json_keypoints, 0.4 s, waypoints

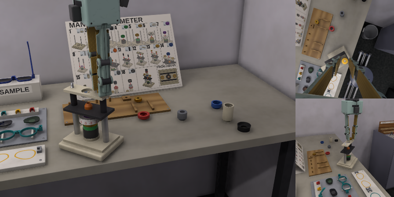R 664 263 203, 0 0 -100, -29 -96 0, 37. Base. Camera 194 -435 547, 61 67 -42, 74 -67 -1
{"arm": {"points": [663.5, 263.1, 323.3, 671.8, 290.0, 203.3, 655.5, 235.7, 203.4]}, "base": [0.0, 0.0, 0.000]}

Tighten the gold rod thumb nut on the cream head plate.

{"arm": {"points": [663.5, 263.1, 323.4, 666.7, 273.0, 203.3, 660.5, 252.6, 203.4]}, "base": [0.0, 0.1, 0.000]}
